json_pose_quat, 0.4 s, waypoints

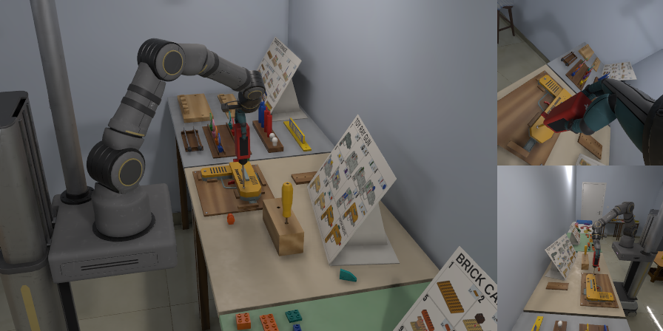R 416 351 240, 0 1 -100, 1 100 1, 36, tips 12 13 104, 20 60 105, 4 61 105. Base. Camera 146 -1109 901, 17 87 -46, 98 -20 -1
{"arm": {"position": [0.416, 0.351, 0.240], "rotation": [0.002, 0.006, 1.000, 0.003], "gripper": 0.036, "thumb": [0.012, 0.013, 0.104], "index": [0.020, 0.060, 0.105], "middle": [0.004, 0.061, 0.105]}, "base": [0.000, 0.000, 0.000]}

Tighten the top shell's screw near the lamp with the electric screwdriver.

{"arm": {"position": [0.417, 0.350, 0.236], "rotation": [0.001, 0.001, 1.000, 0.001], "gripper": 0.020, "thumb": [0.016, 0.051, 0.090], "index": [0.018, 0.039, 0.098], "middle": [0.004, 0.044, 0.097]}}
